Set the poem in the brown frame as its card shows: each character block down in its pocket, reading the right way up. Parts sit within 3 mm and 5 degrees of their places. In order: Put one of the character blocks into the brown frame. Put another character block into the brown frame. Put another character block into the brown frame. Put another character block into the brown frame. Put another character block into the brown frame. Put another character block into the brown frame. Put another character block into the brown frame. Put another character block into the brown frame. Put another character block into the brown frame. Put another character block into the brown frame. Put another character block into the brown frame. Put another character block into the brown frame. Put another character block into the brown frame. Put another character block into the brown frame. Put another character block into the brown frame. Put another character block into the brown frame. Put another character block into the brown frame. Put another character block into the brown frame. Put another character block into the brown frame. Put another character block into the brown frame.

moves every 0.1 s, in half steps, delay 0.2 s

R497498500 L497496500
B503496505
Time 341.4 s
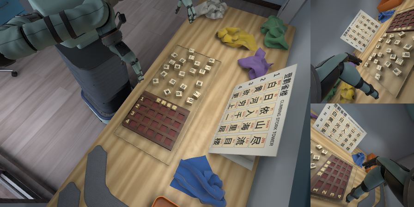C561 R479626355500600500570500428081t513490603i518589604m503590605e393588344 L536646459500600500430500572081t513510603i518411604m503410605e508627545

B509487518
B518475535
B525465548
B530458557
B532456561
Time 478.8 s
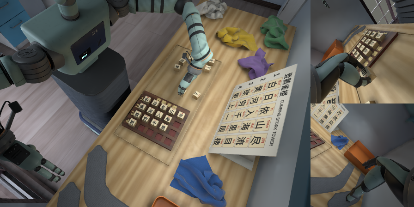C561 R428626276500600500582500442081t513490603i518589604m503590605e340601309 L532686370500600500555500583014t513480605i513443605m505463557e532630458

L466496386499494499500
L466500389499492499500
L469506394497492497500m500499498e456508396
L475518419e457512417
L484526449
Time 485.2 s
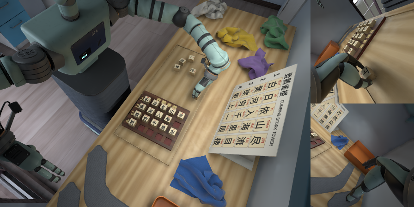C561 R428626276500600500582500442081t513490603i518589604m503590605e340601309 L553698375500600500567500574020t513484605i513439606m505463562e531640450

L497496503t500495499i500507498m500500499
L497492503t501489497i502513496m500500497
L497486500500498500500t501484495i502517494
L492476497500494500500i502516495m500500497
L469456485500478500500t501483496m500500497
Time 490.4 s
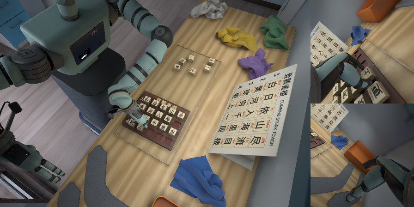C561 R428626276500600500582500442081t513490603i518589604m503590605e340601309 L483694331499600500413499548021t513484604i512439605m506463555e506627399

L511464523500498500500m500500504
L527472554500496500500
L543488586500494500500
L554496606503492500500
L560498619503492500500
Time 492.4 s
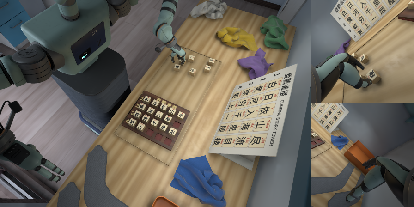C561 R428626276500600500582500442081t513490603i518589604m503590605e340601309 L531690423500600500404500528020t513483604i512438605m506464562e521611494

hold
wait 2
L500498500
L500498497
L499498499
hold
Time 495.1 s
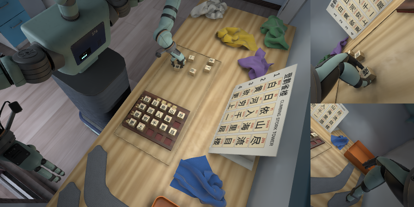C561 R428626276500600500582500442081t513490603i518589604m503590605e340601309 L531698422500600500404500528016t513481604i512440605m506464562e523616491

L499492501t501491498i502510498m500499498
L499486499t501484496i502514496m500500497
L499476493t501484496i502515496
L495458469500502500500t501483496i502515496m500500497e509482475
L489444439500504500500e521476450
L484454408500504500500m500500497e534486408
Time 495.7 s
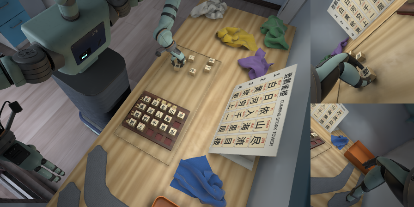C561 R428626276500600500582500442081t513490603i518589604m503590605e340601309 L531695421500600500404500528014t513480604i513442605m506464559e523614491

L482474385500506500500i502516495
L479488374500508500500
L478494372500508500500m500500498
L478496372499508499500
L477496373497508500500
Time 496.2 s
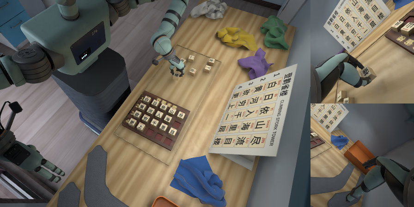C561 R428626276500600500582500442081t513490603i518589604m503590605e340601309 L527686395500600501405499532014t513479604i513442605m506464556e531612466

L479496374497508500500t502484496m500499498e482512382
L479496374497508500500
L481496372497508500500
L481498372497508500500
L479498374496508498500
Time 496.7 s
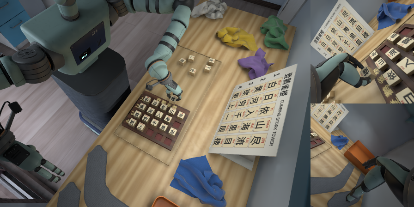C561 R428626276500600500582500442081t513490603i518589604m503590605e340601309 L521686359499600501408499539014t513479604i513442605m506463553e528615432

L482498376496508498500
L483500386496508498500
L486504403496506498500
L492516436497504497500
L498526469
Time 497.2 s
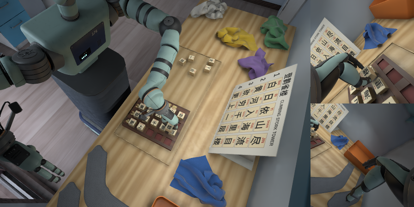C561 R428626275500600500582500442081t513490603i518589604m503590605e340601309 L515686324499600501411499545014t513479604i513442605m506463553e513623405

L502522490496502498500
L503512500
L501504504
hold
L501498504
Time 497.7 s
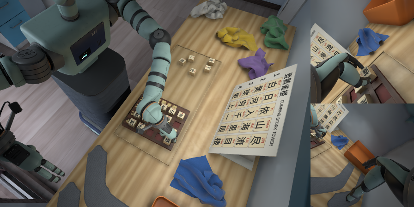C561 R428626276500600500582500442081t513490603i518589604m503590605e340601309 L514692314500600500412500547014t513479604i513442605m506463553e505629397

hold
hold
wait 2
L500496506
hold
hold
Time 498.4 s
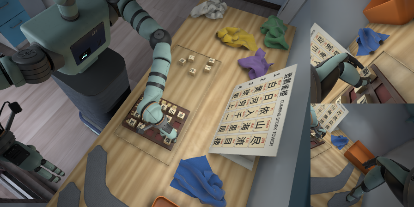C561 R428626276500600500582500442081t513490603i518589604m503590605e340601309 L514692314500600500412500547014t513479604i513442605m506463553e505630398

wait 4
L498498504500498500500
L498502504500496500500
L500506503t503484496
L500508503
L498510504
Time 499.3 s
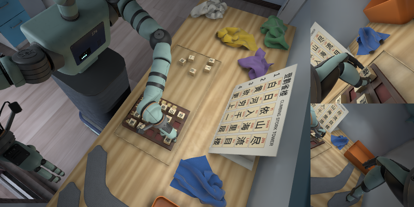C561 R428626276500600500582500442081t513490603i518589604m503590605e340601309 L514693314500600500411500546014t513479604i513442605m506463553e505630398

L498510504
hold
hold
L499498501
hold
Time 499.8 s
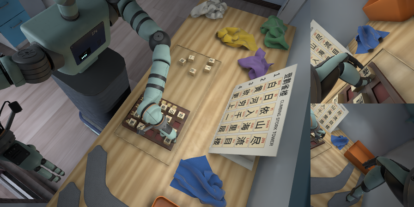C561 R428626276500600500582500442081t513490603i518589604m503590605e340601309 L514696314500600500411500546014t514479604i513442605m506463553e504632397

Lt501487497i501511497
Lt500496499i500504499
L500494503t500501500i500499500
Lt500501500i500499500
Lt500502500i500499500
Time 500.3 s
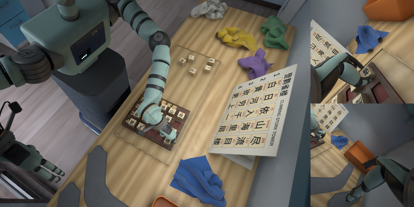C561 R428626276500600500582500442081t513490603i518589604m503590605e340601309 L514696314500600500411500546015t514480604i513442605m506463553e504632397

Lt500502500i500498500
L500492503t500504500i500496500
L500484503
L500476506i500498500m500501504
L504466513500502500500t499501500m500501506e513476507
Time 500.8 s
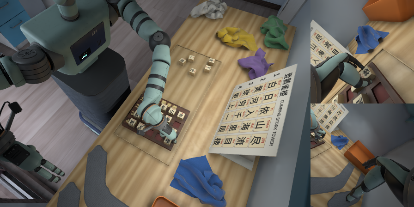C561 R428626276500600500582500442081t513490603i518589604m503590605e340601309 L514695314500600500411500546020t514483605i513439605m506463553e504632397

L512460524500508500500m500501506
L528472553501520501500m500500505
L547486585501530501500m499500504
L559496609500536500500
L565498621500542500500e577492637
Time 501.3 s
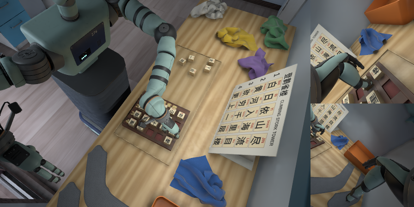C561 R428626275500600500582500442081t513490603i518589604m503590605e340601309 L518688320500600500415500552023t513485605i513437605m506464559e512625404

L567498624501544501500e560492642
L567498624501544501500e541494643
L567498624501544501500e524492639
L569498625501544501500
L569500625501544501500
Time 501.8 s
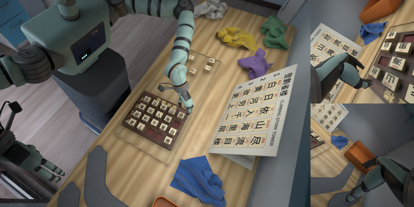C561 R428626276500600500582500442081t513490603i518589604m503590605e340601309 L535688351501600500441501581023t513485605i513437605m505464562e531623441

L569500625501544501500
L570498624501544501500
L570498624501544501500
L569498622499544501500
L569498622499544501500
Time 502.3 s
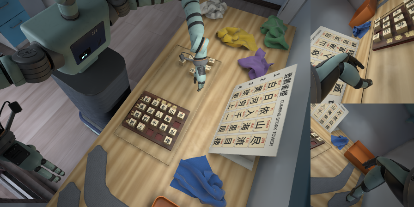C561 R428626276500600500582500442081t513490603i518589604m503590605e340601309 L554688385501600501479499598023t513485605i513437605m505464562e530620474

L569498625501544501500
L566500622500544500500
L561502611500540500500
L554506595500534500500e512544472
L535508566501524501500e506540472
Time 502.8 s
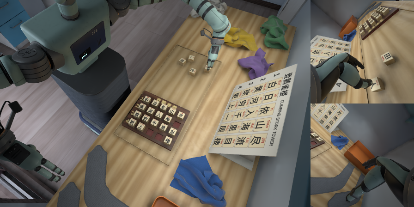C561 R428626276500600500582500442081t513490603i518589604m503590605e340601309 L573688418500600500520500598023t513485605i513437605m505464562e526627486

L515508536503512500500e506524480
L504502516
L498500504501502499500
hold
L499498501
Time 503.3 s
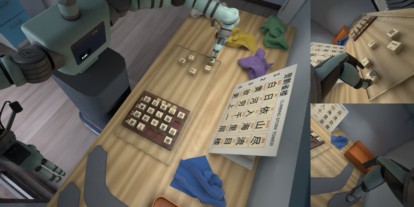C561 R428626276500600500582500442081t513490603i518589604m503590605e340601309 L582690433500600500538500592023t513485605i513437605m505464562e528634482

hold
L499506501
L499514501
L497522500e500528489
L497528500e499534487
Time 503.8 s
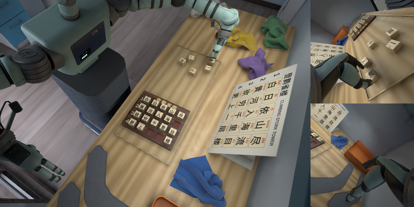C561 R428626276500600500582500442081t513490603i518589604m503590605e340601309 L582691433500600500539500592023t513485605i513437605m505464562e528634482

L497524503e500528489
L497514500500500500500e500518492
L499504501
hold
hold
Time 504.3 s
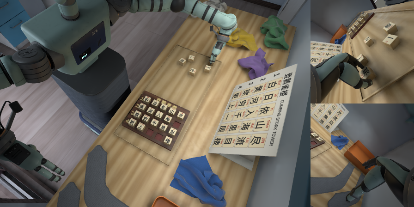C561 R428626276500600500582500442081t513490603i518589604m503590605e340601309 L582697433500600500539500592023t513485605i513437605m505464562e527641480

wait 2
L497498500
Lt500495500i500505500
L497498500
L499498501t500495500
Lt500495500i500505500e499514493
Lt500500499i500501500
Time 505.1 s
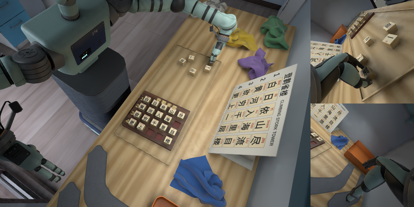C561 R428626276500600500582500442081t513490603i518589604m503590605e340601309 L582697433500600500539500592018t513482605i513440605m505464562e527641480

L496496501t500494499i500507499
L496490501t501488497i501512497m501500498
L497480500t501484496i502516495m501500497
L493466490500496500500
L482448473500488500500t501483496i502516495m500500497
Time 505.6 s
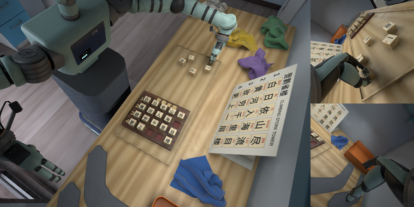C561 R428626276500600500582500442081t513490603i518589604m503590605e340601309 L582697433500600500539500592015t513480604i513442606m505464562e527642480

L469446450500476500500m500500497
L451464422500466500500
L442480404499458501500m500500497
L438490396497454500500
L438496394497454500500
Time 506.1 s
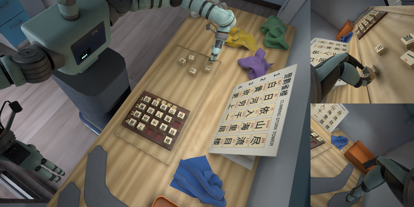C561 R428626276500600500582500442081t513490603i518589604m503590605e340601309 L575687422501600501523499597014t513480604i513443605m506464557e525636487

L436496392497454500500m500499498
L436496392497454500500
L435496394497454500500
L435496394497454500500
L436496392499454499500
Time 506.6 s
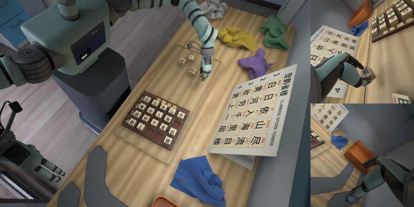C561 R428626276500600500582500442081t513490603i518589604m503590605e340601309 L559686393500600501479499598014t513480604i513443605m506463554e528634482

L436496392499452499500
L436496392499452499500
L436494392499454499500
L436494392499454499500
L439498398500454497500
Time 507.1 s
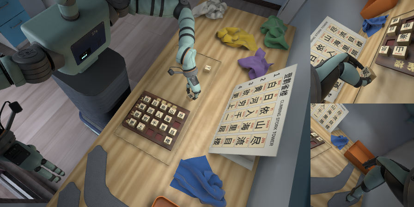C561 R428626276500600500582500442081t513490603i518589604m503590605e340601309 L542686363499600501439499579014t513480604i513443605m506463553e532638456

L444502409500458497500e458498372
L457508431499470499500
L474520461499482499500
L488524484
L496516496499498499500
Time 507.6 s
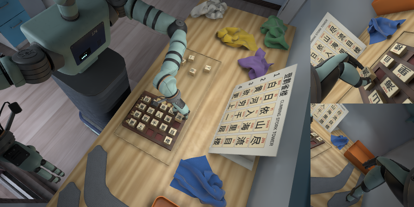C561 R428626275500600500582500442081t513490603i518589604m503590605e340601309 L527687337499600501414499551014t513480604i513443605m506463553e523639423

L499508501
hold
hold
hold
hold
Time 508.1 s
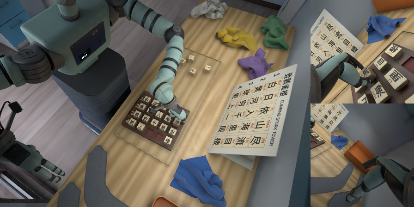C561 R428626276500600500582500442081t513490603i518589604m503590605e340601309 L525692335500600500412500547014t513480604i513443605m506463553e521642420

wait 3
L500500503
L501504501499500501500
L499506501
L499508501
L500510503
